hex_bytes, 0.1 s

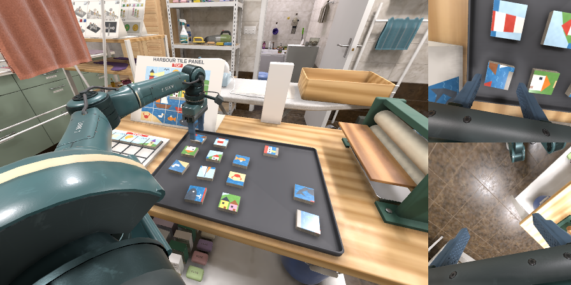R 486 98 -110, 0 100 0, -66 0 75, 110. L -65 352 596, 0 100 0, -37 0 -93, 62. Base. Head 49 34. Camera 1196, 0 56 83, 100 0 0

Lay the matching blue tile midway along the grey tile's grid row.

8008008008008008000008077F57FF7FB8188006F9800800800800800
